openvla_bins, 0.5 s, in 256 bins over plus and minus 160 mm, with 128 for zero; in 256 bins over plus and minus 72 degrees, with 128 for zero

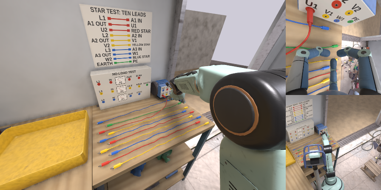R 251 24 698, 28 33 90, 94 -26 -20, 20, tips 0 -18 133, 15 9 132, -16 9 133. Base. Head -24 30. Camera 1307, 0 -86 -51

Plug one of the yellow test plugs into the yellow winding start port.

162 150 124 124 174 160 37 128 128 128 128 128 128 128 128 128 128 128 128 128 128
